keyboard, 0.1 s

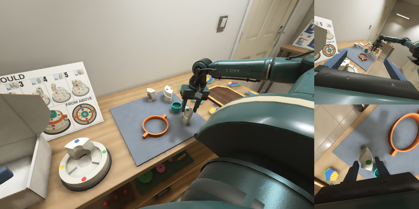R 150 431 488, -10 99 -1, -99 -10 -5, 47. L -297 238 129, 57 7 82, 81 -18 -55, 110. Base. Camera 516, 0 64 77, 100 0 0

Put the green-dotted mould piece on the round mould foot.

R> f3
